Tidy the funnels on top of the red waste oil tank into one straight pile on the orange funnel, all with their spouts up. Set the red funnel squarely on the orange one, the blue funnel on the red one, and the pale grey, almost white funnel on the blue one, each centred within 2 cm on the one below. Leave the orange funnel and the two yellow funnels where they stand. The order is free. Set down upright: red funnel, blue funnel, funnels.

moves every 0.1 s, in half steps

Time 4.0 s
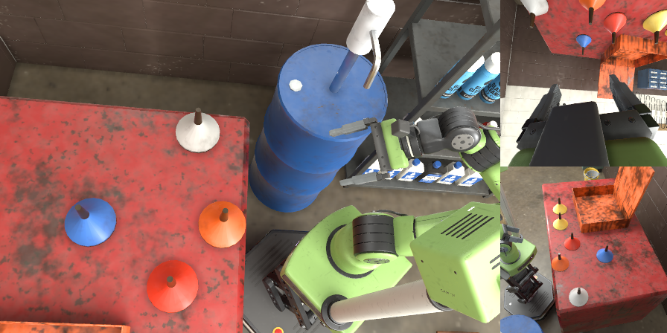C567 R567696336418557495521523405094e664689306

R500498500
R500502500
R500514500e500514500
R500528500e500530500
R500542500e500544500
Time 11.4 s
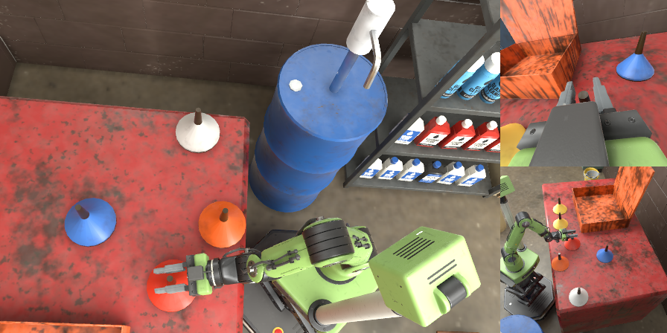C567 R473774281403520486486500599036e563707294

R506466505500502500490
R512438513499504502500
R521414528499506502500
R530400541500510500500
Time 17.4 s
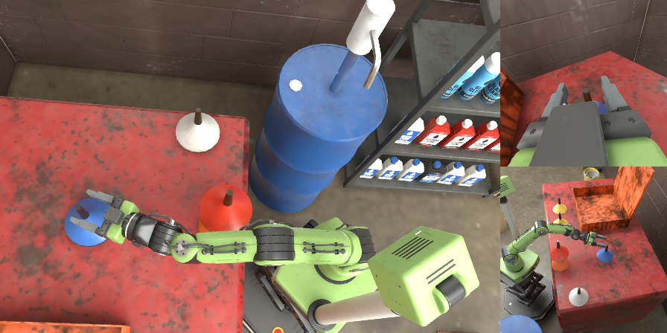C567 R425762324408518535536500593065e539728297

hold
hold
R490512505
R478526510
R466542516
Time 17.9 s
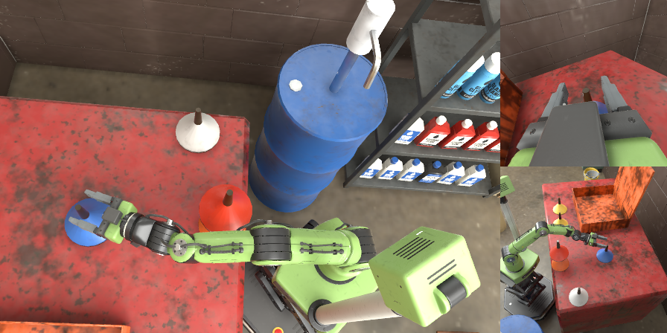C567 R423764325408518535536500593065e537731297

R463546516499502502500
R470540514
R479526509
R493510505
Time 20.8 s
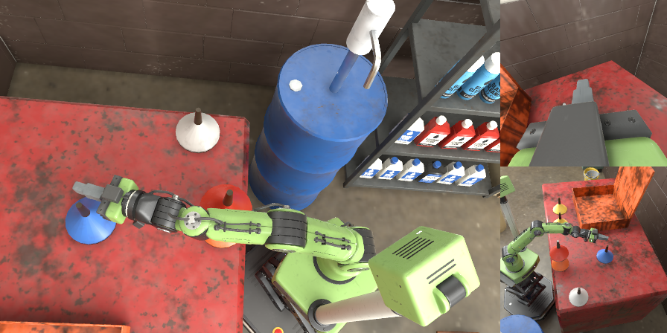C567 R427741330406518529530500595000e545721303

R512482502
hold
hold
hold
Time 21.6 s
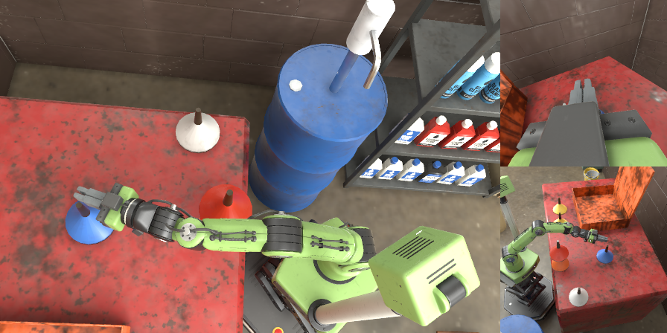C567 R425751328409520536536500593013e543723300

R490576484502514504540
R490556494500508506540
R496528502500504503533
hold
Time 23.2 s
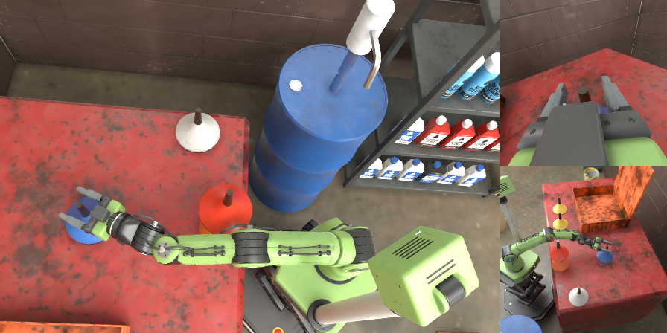C567 R414774330411517541542500591068e529747298

hold
R503496500500500500460
R503496500500500500460
R504496501500500500460
R504496501
R504496501500500500460
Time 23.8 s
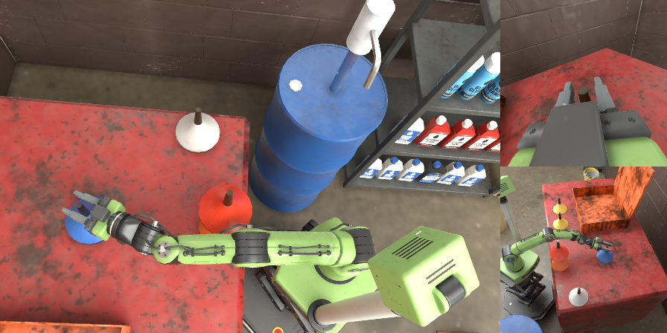C567 R414774330411517541542500591039e529747298

R503496500500500500460
hold
hold
R506486500
R506466500
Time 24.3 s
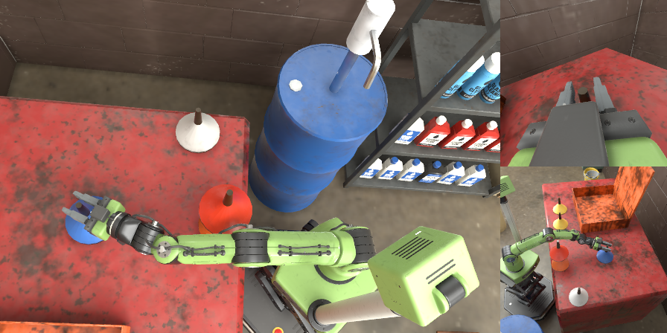C567 R414774330411517541542500591038e529746298

R510438501500498500500
R519412503
R530394505500496500500
R540390505500492500500
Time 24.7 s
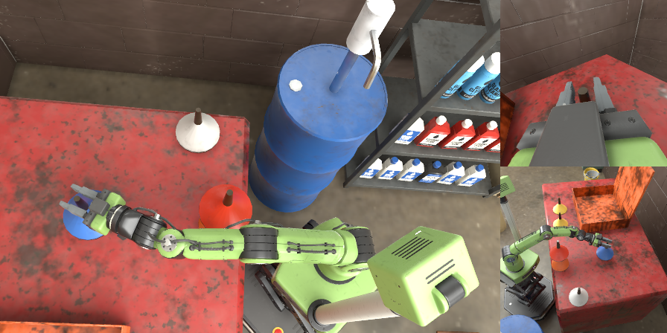C567 R417758331410517540541500591038e533736299

R547392506500490500500
R555396507500490500500
R560398506500488500500
R566400509500488500500
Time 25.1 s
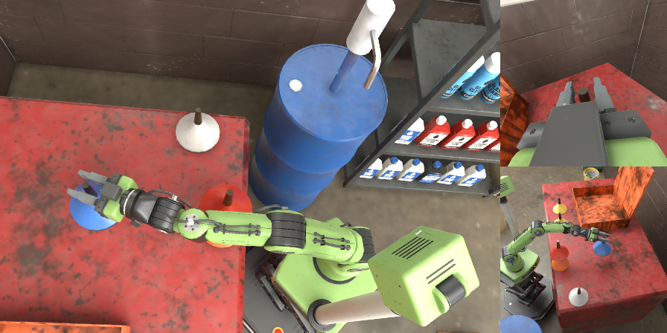C567 R427737332407517533534500594038e546719303

R570404510500486500500
R573406509500486500500
R576410509500486500500
R579412509498486499500
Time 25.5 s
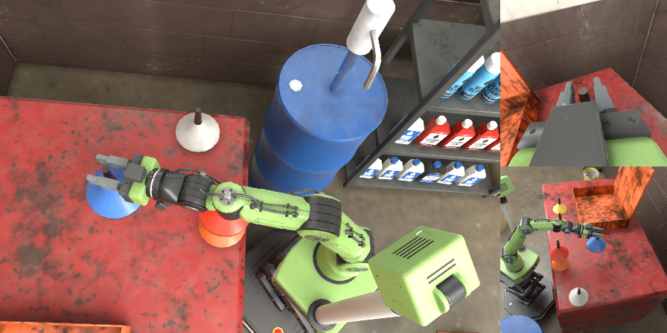C567 R442719334404517524525500597038e562707308

R584418506498488499500
R590422505500488500500
R595428499500488500500
R601436499500490500500
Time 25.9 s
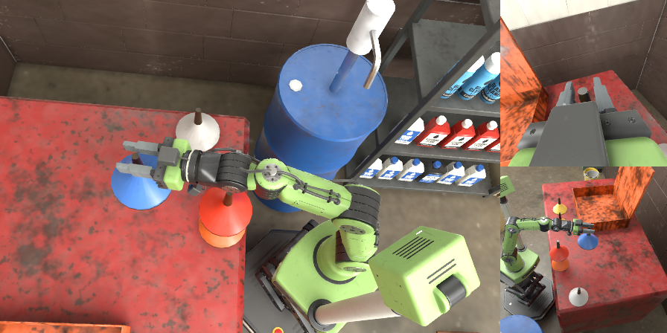C567 R459703335403517516516500599038e580699310

R606448495500494500500
R609458492500496500500
R612468488
R615478485
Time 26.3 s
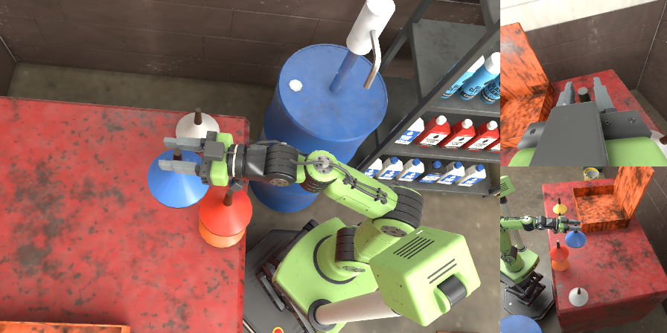C567 R481695333402517512513500599038e600695308

R614490483498502499500
R608498481498504499500e605512487
R591504482500506500500
R567506489
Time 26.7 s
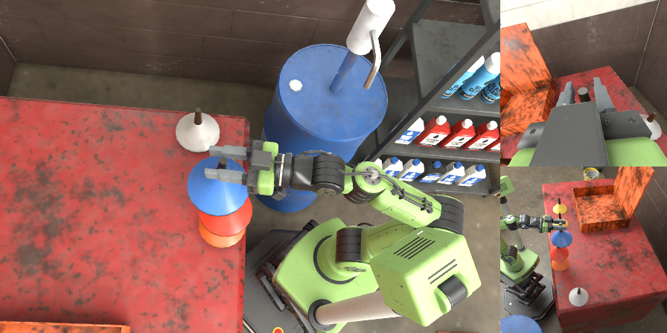C567 R502694329402516514514500599038e621697304

R539506494
R515502497
hold
hold
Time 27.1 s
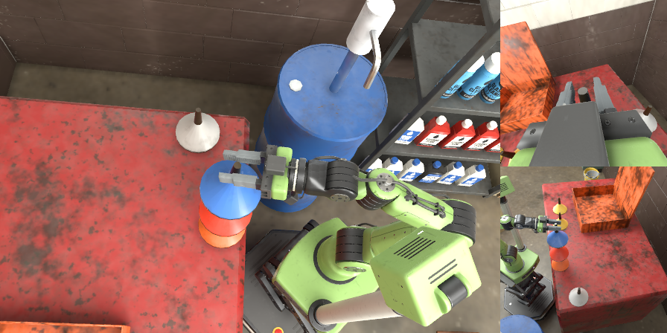C567 R507695328403517515515500599038e626698303

hold
R503506500
R503516500
R503518500
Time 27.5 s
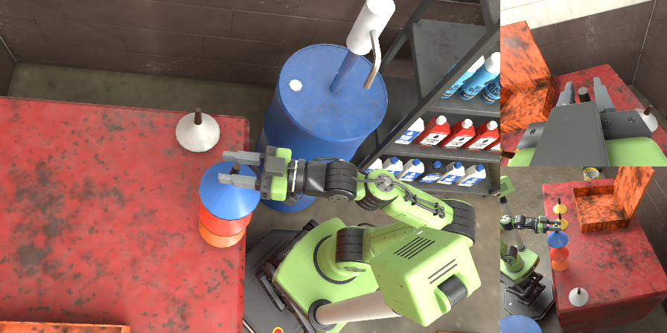C567 R507696328403517515515500599038e626699303

R502514501
R502508501
R502504501
hold
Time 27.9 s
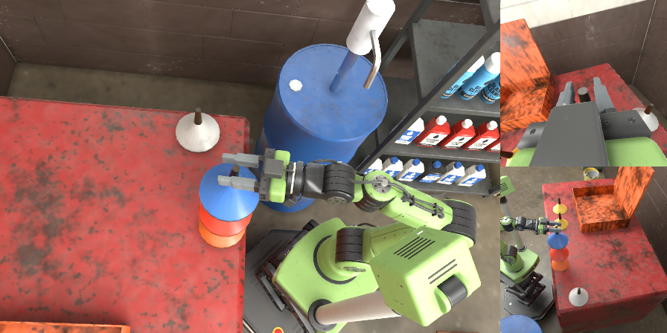C567 R507699328403517515515500599038e627699303

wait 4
R502500501
hold
hold
R502500501500500500530
hold
hold
hold
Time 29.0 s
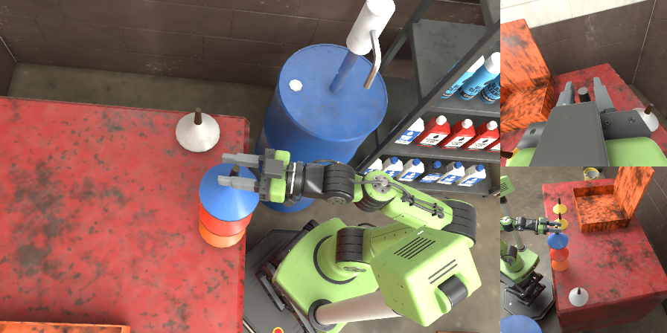C567 R507699328403517515515500599043e627699303

hold
hold
hold
hold
R505486504500502500500
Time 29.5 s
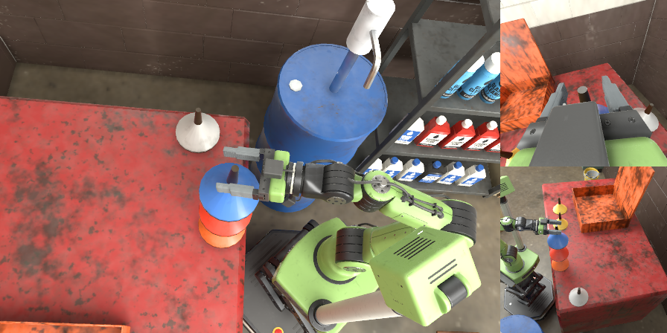C567 R507699328403517515515500599068e627699303

R508464509500504500500
R511444530500510500500
R514434564500520500500
R512450594500530500500
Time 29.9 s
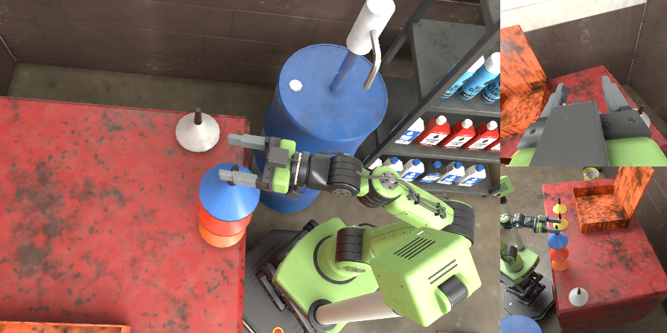C567 R509690334404517522523500597068e625698303

R507480613499536502500
R501518613499536502500
R496548607500534500500
R495570595500530500500
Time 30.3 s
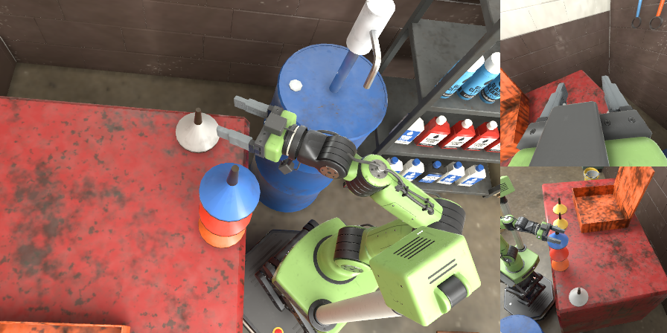C567 R509692356412517545545500589068e617696303

R494582584502524501500
R495590574502520501500
R493594570500518500500
R491596563500514500500
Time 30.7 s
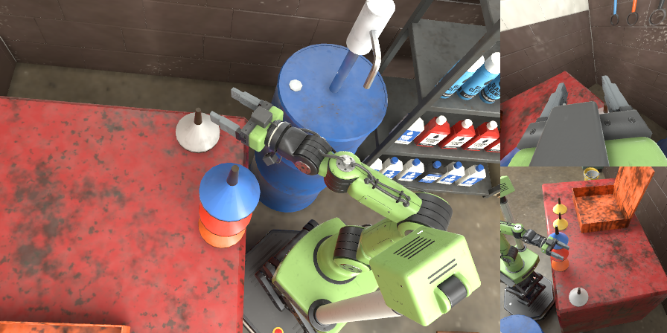C567 R507710373420517558558500581068e609695305

R491598560500512500500
R489598556500510500500
R488598555500510500500
R486600554500508500500
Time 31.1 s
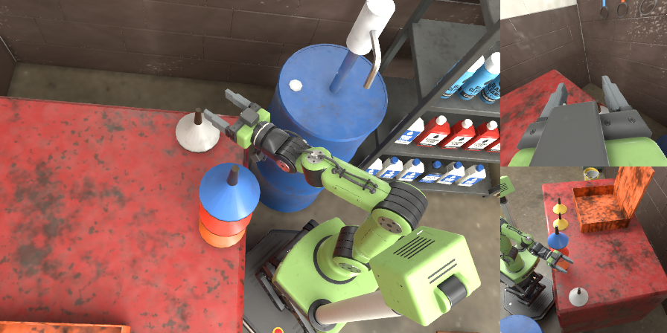C567 R504730385425517564565500576068e596696311

R482600553500506500500
R477598552
R473596548500502500500
R472584542500502500500
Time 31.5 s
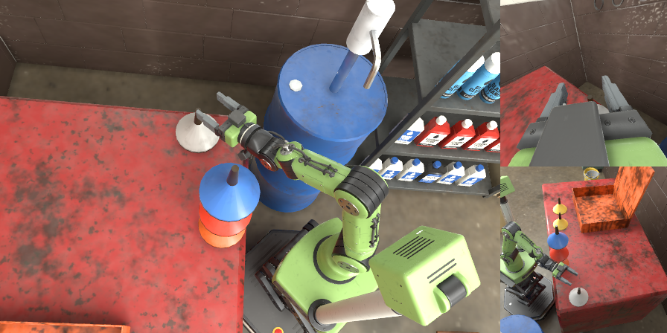C567 R499751395427517566567500574068e578701321

R476566532
R483540520
R494518508
hold
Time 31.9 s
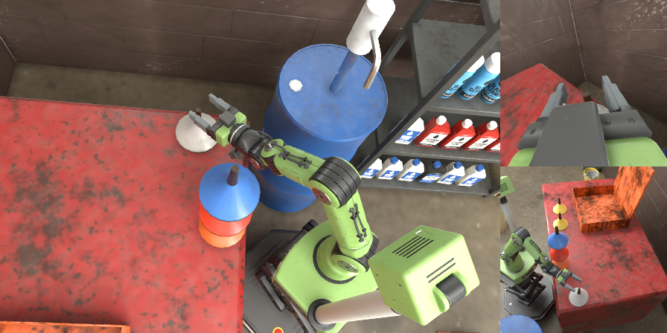C567 R494761400427517566567500574068e569706326

hold
hold
hold
R496512507
R487530515500498500500
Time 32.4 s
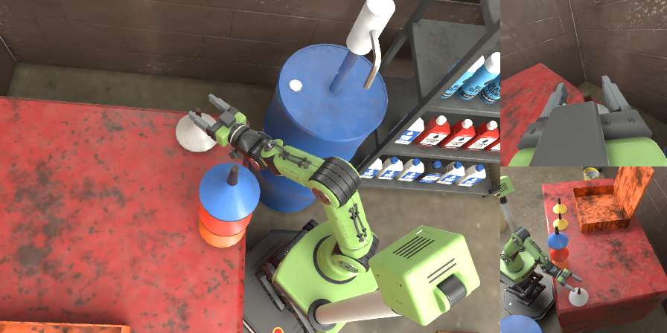C567 R494762400427517566567500574068e568707327

R475548523
R471554528502498501500e447544531
R476544522e454538524
R484528516
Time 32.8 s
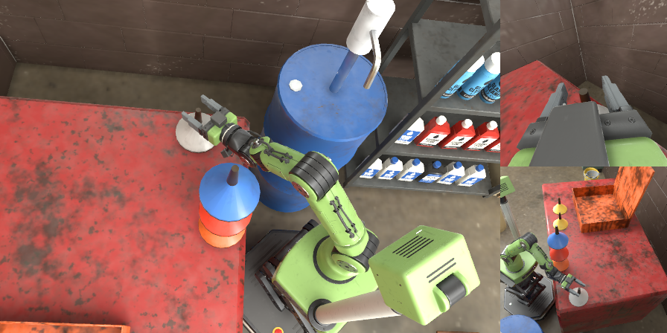C567 R488773406426517565566500575068e559714333

R495510506
R502504501
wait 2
R503496500500500500460
R503496500500500500460
R503496500500500500460
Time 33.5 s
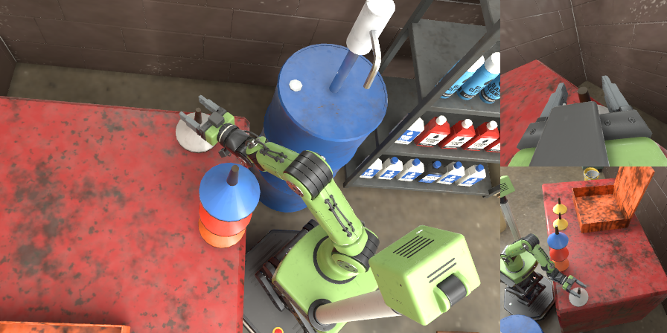C567 R487774406426517565566500575068e557716334

hold
hold
R503498500500500500460
R503498500500500500460
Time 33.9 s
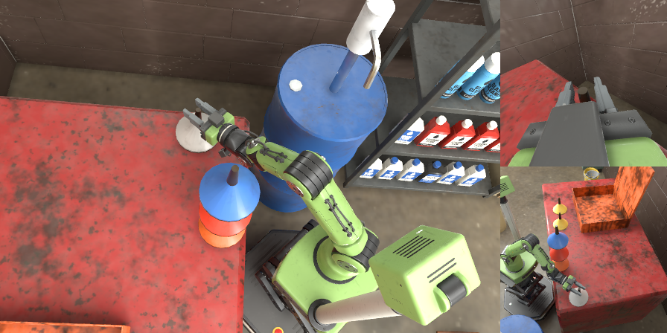C567 R487774406426517565566500575039e557716334

hold
R503494500
R503478500
R504454498
R505426497
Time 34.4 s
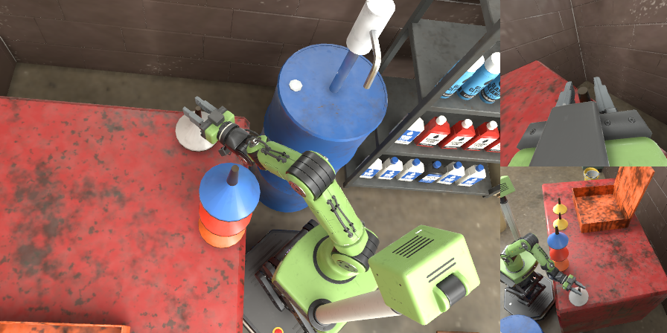C567 R487771406426517565566500575039e559714333

R506404492500498500500
R506390487
R510386482499498502500
R511384478499496502500
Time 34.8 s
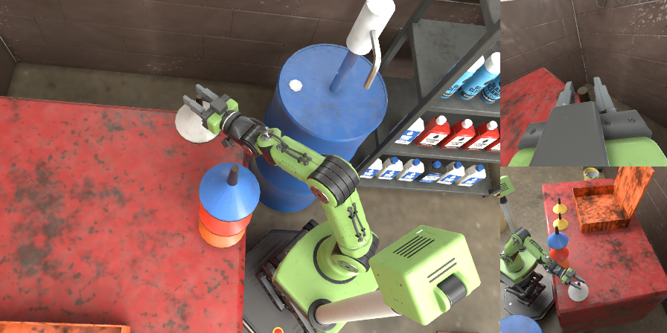C567 R488750404426517565565500576039e570705326

R511386475
R510388472500496500500
R513388469502496501500
R516388466502496501500
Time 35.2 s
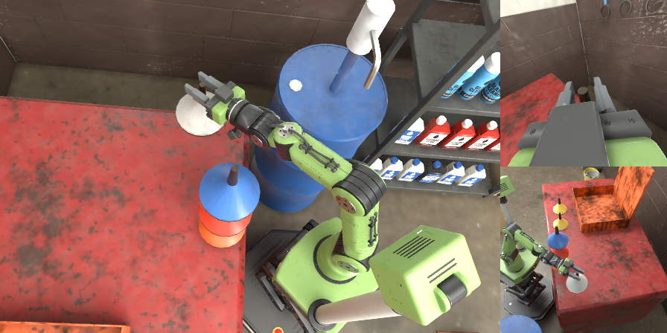C567 R489731399424517563564500577039e581700319

R518388463500496500500
R518390463500496500500
R518392460500496500500
R519394459499494502500
